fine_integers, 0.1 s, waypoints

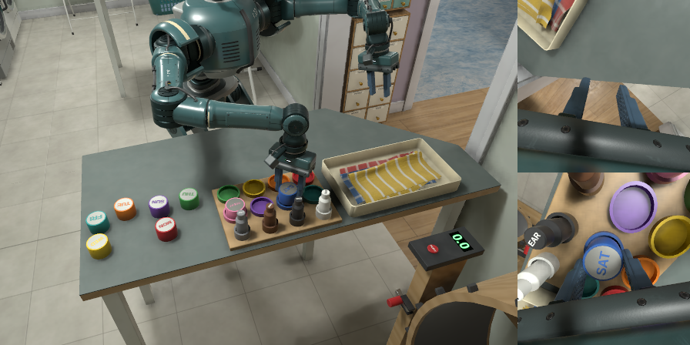R 542 -289 60, 2 -10 -99, -97 -23 0, 50. L 544 159 144, 24 -1 -97, -97 5 -25, 39. Base. Camera 1006 -916 822, -50 55 -67, 75 66 -2
54218,-28882,5952,24123,-19013,1214,4970,54398,15855,14400,-20363,21472,-2672,3889,0,0,0

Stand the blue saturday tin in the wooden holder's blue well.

54205,-28878,5232,24165,-19052,1062,4498,54402,15851,14406,-20363,21472,-2673,3889,2,13,-1
